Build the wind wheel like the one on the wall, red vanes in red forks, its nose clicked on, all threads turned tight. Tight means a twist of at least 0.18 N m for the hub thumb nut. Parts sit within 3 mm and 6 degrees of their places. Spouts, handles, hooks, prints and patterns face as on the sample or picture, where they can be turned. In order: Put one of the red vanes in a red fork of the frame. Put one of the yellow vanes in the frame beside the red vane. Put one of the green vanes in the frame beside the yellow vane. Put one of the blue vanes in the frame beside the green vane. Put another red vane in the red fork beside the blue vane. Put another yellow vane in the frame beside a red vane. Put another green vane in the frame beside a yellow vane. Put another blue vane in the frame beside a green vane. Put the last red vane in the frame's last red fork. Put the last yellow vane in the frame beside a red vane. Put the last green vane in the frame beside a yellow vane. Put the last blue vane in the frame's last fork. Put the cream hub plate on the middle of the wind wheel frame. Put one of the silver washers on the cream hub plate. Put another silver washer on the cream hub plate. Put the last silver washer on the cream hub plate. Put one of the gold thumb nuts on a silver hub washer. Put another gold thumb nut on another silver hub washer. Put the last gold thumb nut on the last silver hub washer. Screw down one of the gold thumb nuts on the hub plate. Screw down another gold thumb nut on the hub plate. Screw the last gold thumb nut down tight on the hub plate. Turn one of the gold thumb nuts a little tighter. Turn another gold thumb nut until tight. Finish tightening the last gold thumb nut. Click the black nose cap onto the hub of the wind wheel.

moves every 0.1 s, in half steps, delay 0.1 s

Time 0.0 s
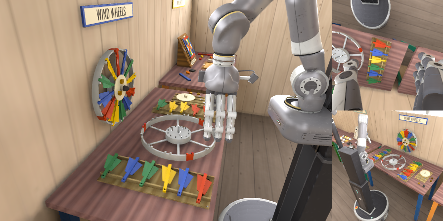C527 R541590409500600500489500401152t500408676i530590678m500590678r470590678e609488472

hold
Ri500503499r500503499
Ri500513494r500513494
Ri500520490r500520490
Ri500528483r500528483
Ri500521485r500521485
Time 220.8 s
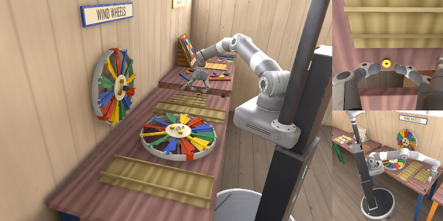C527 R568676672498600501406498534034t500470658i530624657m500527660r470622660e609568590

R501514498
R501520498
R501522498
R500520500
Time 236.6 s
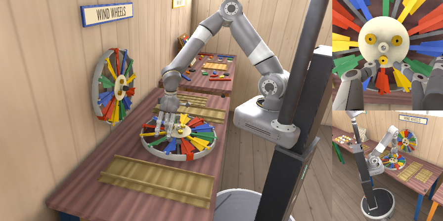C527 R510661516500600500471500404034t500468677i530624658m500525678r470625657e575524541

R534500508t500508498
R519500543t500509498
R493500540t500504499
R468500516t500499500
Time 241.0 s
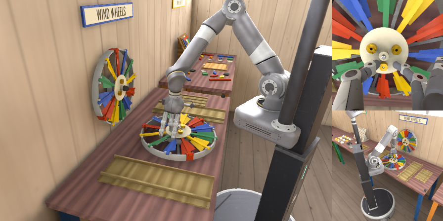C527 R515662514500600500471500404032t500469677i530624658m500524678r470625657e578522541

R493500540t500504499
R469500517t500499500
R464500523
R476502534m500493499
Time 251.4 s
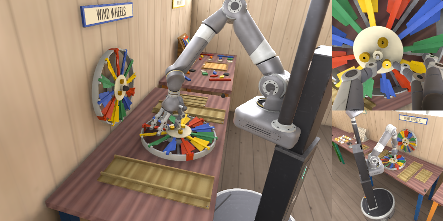C527 R512662518498600499415498447027t500473674i530599675m500523678r470608670e577520536

R500498500500462500500
R500500500500440500500t500500501i500511493m500502500r500507495
R502500501500426500500t500500501i500516490m500503500r500512491e504514533
R500500500500420500500t500499501i500519487r500512491
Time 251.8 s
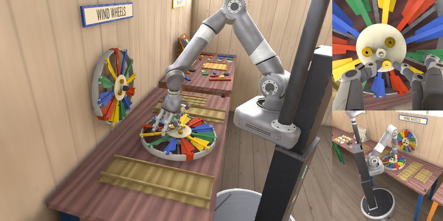C527 R512662518499600498438498422029t500472675i530604672m500524678r470611668e578521539

R500500500500418500500i500514489r500509492
R500500500500416500500i500510492m500501500
R500500500500416500500r500505496
R502502501500422500500t500504500i500504497m500496500r500506495
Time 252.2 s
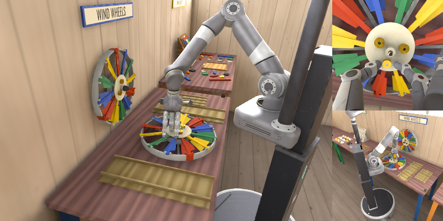C527 R512662518500600498498498400032t500471676i530622659m500526678r470618662e579524546

R500502500500434500500
R500502500500454500500t500504500m500496500
R498502499500480500500t500504500m500496500
R500502500500504500500t500499500m500496500
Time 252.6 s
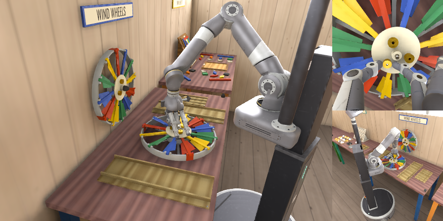C527 R512662518501600498540498408024t500475675i530625657m500522678r470624658e579527550

R500502500498524499500m500496500
R500502500498540499500t500505498i500499501m500492497e499500497
R500502500500550500500t500517494i500494505m500476490r500497503
R500502500500554500500t500527489i500493506m500463480r500493506
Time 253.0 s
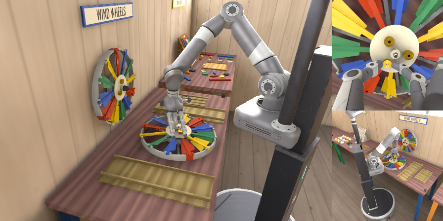C527 R512662518501600498520497402021t500475675i530624657m500520678r470624657e579526549

R501502498500554500500t500528487i500493506m500460477r500491508
R501502498500550500500t500529487i500492506m500460477r500492506
R501500498500542500500i500492506r500491506
R501500498498530499500i500492506r500494504
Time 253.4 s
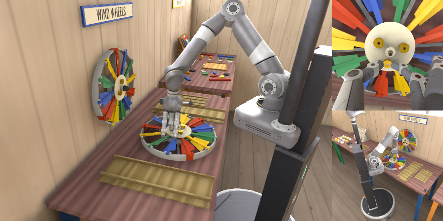C527 R512662518499600498477498403018t500477674i530614666m500519677r470610669e578524544

Ri500492505r500498501
Ri500492505
R501500498499500502500
Ri500494503
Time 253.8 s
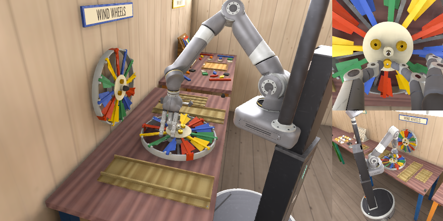C527 R512662518500600498472498404018t500477674i530605671m500519677r470603673e578523544

hold
Ri500496502r500505497
R501502498500510500500i500496502
R501502498500530500500
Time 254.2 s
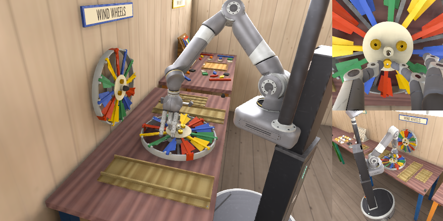C527 R512662518499600498471497404018t500478674i530600674m500519677r470604673e579523544

R501500498500544500500
R501500498498548499500t500527488i500497501
R501500498498536499500
R499500497500516500500
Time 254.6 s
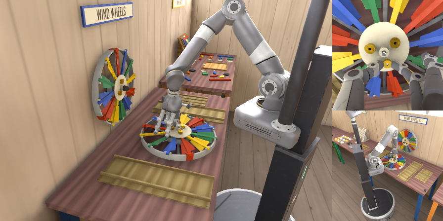C527 R512662518499600498442498418018t500478674i530596676m500519677r470607671e578522541

hold
hold
R499500497499520502500e502500501
R499500497499540502500
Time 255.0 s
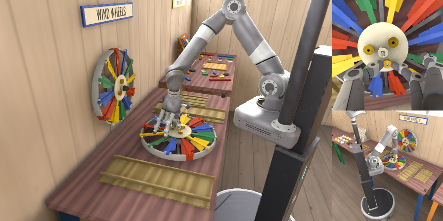C527 R512662518499600498437498422018t500477674i530595676m500518677r470607671e578521540

R499500497500546500500
R499502497500544500500
R499500497499528502500
hold
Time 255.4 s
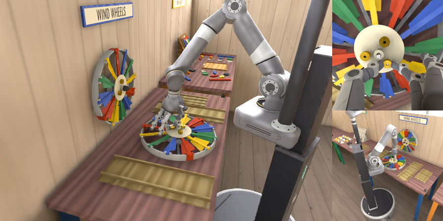C527 R512662518498600499416498446018t500477674i530595676m500519677r470607671e577520537

hold
Rt500521491m500468484
Rt500507498m500488496
Rt500499500m500501500
Rt500498500m500502500
R499502497t500497500m500503500
Rt500497500m500503500
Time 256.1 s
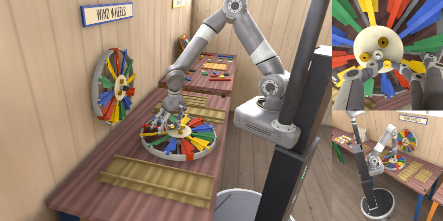C527 R512662518497600499415497448023t500475675i530595676m500521678r470607671e578520537

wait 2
Rt500498500
R500500500
R500498500500496500500
R500498500500474500500
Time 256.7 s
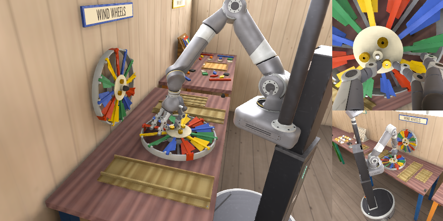C527 R512662518497600499415497448028t500473674i530595676m500523678r470607671e578520537

R500500500500450500500t500500501i500511494m500502500r500506495
R501500503501432498500i500517491m500503500r500511491
R500500500501422498500t500500501i500517490r500510492
R500500500500418500500i500516489
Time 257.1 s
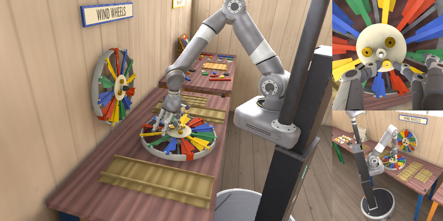C527 R512662518498600498438498422030t500472675i530604672m500525678r470609669e578521540

R500500500500416500500t500499500i500513490r500512490
R502500501500416500500t500499500i500510492m500501500r500513489
R500500500500418500500t500504500i500506495m500497500
R500502500498428499500m500496500
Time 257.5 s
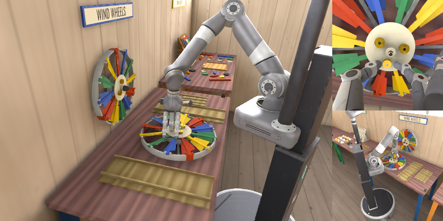C527 R512662518500600498498498400032t500471676i530621660m500526678r470617664e579524546

R500502500498442499500e500518523
R500502500500468500500t500504500i500501499m500496500
Rt500499500m500496500
R499502497500516500500m500496500
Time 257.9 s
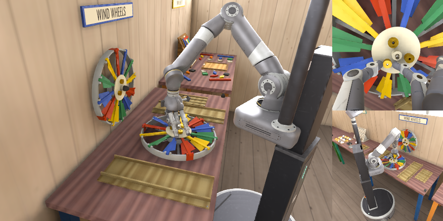C527 R512662518501600498540497408024t500476675i530624657m500522678r470620661e579527550

R499502497500532500500t500505499i500499501m500492498r500504497
R500502500500544500500t500517494i500494505m500477490r500501499
R502502501500552500500t500528488i500493506m500463480r500496503
R503502499498554499500t500529487i500492506m500460477r500492506
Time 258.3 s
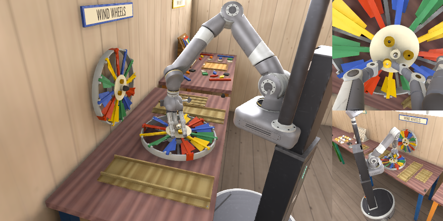C527 R512662518500600498520498402020t500476675i530623658m500520678r470622660e579526548

R503502499498554499500t500529487i500492506m500460477r500492506
R503502499500548500500i500492506r500492506
R502502497500538500500i500492505r500492505
R502500497498522499500i500492505r500492505
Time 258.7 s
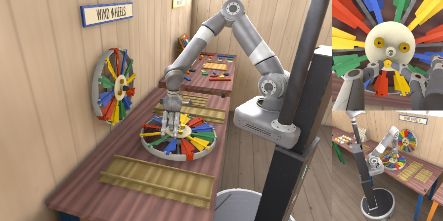C527 R512662518499600498482498402018t500478675i530613666m500519677r470613666e578524545

Ri500492505r500492505
Ri500492505r500492505
R502502497500502500500i500492504r500493504
Ri500493504
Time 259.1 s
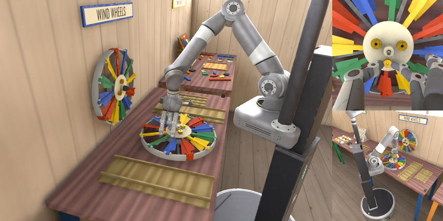C527 R512662518500600498473498404018t500478675i530603672m500519677r470603673e578524544

Ri500494503
R502500497498506499500r500498501
R502500497497522501500e502500501
R502502497499540502500
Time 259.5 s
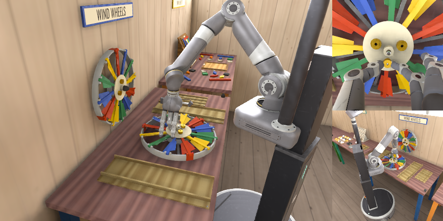C527 R512662518500600498471498404018t500478675i530596676m500519677r470599675e578523544

R503502495500548500500
R503502495500546500500
R502502497498528499500
R500502496498510499500
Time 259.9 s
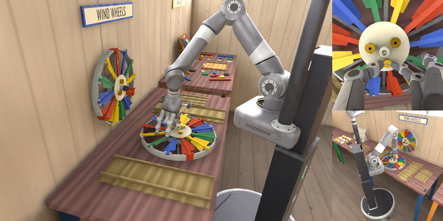C527 R512662518498600498443498418018t500478675i530595676m500519677r470598675e578522541

hold
hold
R500502496500522500500
R500502496500544500500
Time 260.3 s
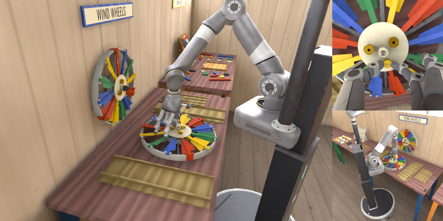C527 R512662518499600498440498420018t500478675i530595676m500519677r470598675e578522541

R500502496499550502500
R500502496499546502500
R499502497500530500500
hold
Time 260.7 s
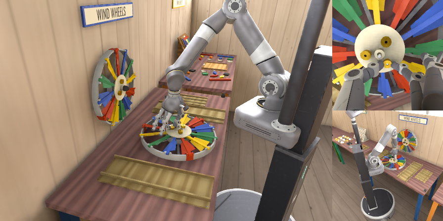C527 R512662518498600499418498443018t500478675i530595676m500519677r470598675e578520537

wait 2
Rt500514495m500478491
Rt500501500m500499500
Rt500499500m500501500
Rt500498500m500502500
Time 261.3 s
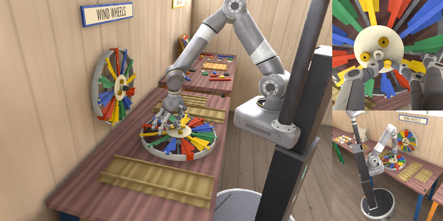C527 R512662518498600499415498447022t500476675i530595676m500521677r470598675e577519536

R499502497t500497500m500503500
hold
Rt500497500
hold
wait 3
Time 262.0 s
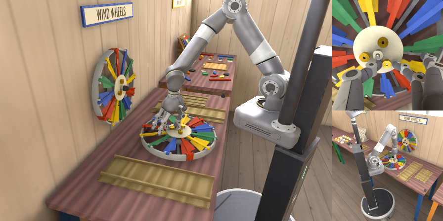C527 R512662518498600499415498447027t500473675i530595676m500523678r470598675e577520536

R500498500
R500498500500488500500
R500500500500462500500i500507497m500502500r500506497
R500500500500440500500i500517491m500503500r500515491e504514530
R500500500500426500500t500499501i500522486r500520487
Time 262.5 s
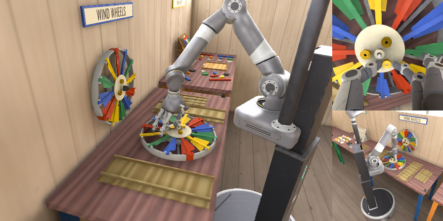C527 R512662518498600499427498432029t500472675i530599675m500524678r470601674e577520538

R502500501500418500500i500514491r500514491
R500500500500416500500i500510492r500510492
R500500500500418500500i500506495r500506495
R500500500500418500500i500505496
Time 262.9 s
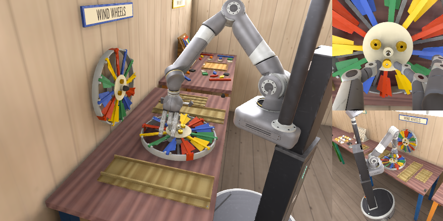C527 R512662518499600498481498402031t500471676i530618663m500526678r470619662e579524545

R500500500498422499500t500505500i500506495m500496500r500505496
R500502500498432499500
R500502500500454500500
R500502500500480500500t500499500m500496500
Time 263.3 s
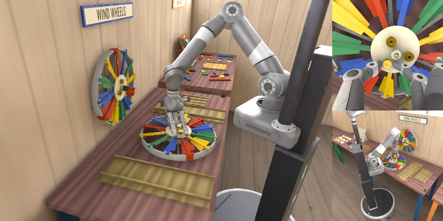C527 R512662518501600497536497407025t500475676i530624658m500523678r470625657e579527550

R499504497500504500500t500499500m500496500
R499504497500524500500
R500502500500540500500t500506499i500501499m500493498
R502502501500550500500t500517494i500498502m500477490r500496503e499496495
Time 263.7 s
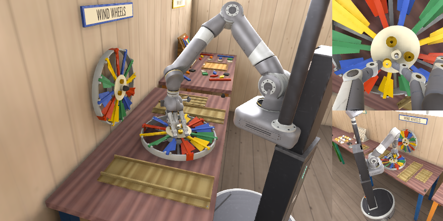C527 R512662518500600498525498403022t500475675i530623658m500520678r470625657e579526549

R502502501498554499500t500527488i500494505m500463480r500492506
R500502500498554499500t500528487i500491507m500460477r500492506
R501502498500550500500t500528487i500491507m500459477r500492506
R505500499500544500500i500494504r500492506
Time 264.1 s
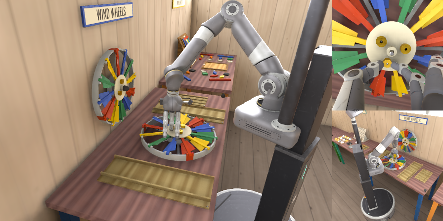C527 R511662518500600498490498401017t500478674i530613666m500518677r470617663e578525547

R508500498498532499500i500497502m500461478r500492505
R508502498r500492505
Rr500492505
Rr500492505
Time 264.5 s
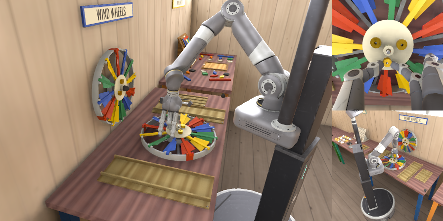C527 R511662518499600498473497404017t500478674i530606672m500518677r470606670e578524545

Ri500502498r500492505
Rr500493504
hold
Rt500514495i500503498m500479491r500499500
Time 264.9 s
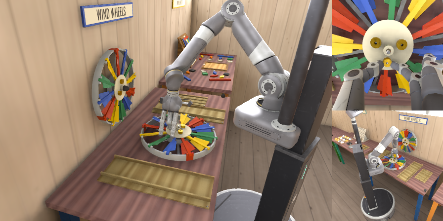C527 R511662518499600497473497404017t500478674i530602674m500518677r470597676e578524545

Rt500499500i500503498m500499500r500503498
R506500497t500499500i500503498m500501500
R506498497t500498500m500502500
Rt500498500m500503500
Rt500498500i500505497m500503500r500502499
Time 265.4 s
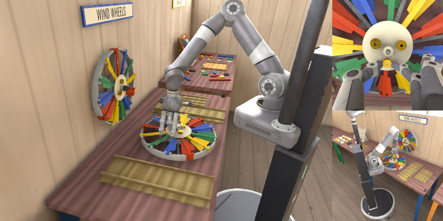C527 R512662518499600497472497404022t500475675i530601675m500520677r470600674e579524545

Rr500502499
hold
hold
R500486500t500500501i500522483m500502501r500523484
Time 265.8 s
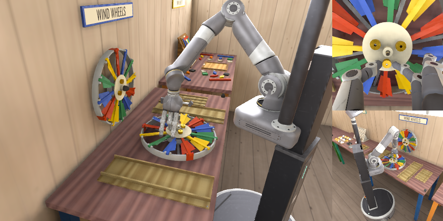C527 R512662518499600497472497404027t500473675i530604673m500523677r470602673e579524545

R501472498500504500500
R507466492500516500500r500517488
R512466484501528498500r500506495
R518476473501546498500
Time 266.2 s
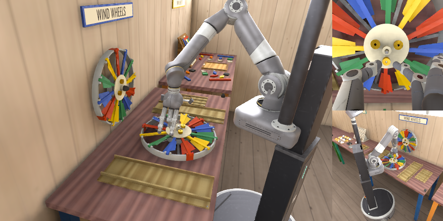C527 R513657517499600497467497406029t500473676i530621661m500524678r470623659e582521543

R524490466501562498500
R527498460501570498500r500501499
R527500460501572498500
R527504460501570498500
